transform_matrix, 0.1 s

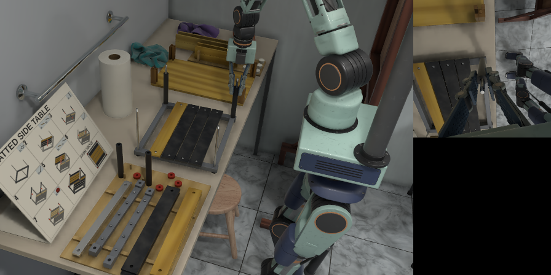R 348 -298 150, 1 1 -100, -99 -17 -1, 18. Camera 135 1094 1049, 17 -76 -63, -96 -27 7
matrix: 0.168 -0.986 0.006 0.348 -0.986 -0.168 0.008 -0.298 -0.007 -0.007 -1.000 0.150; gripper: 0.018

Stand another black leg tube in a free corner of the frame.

matrix: 0.168 -0.986 0.006 0.348 -0.986 -0.168 0.008 -0.298 -0.006 -0.007 -1.000 0.149; gripper: 0.030
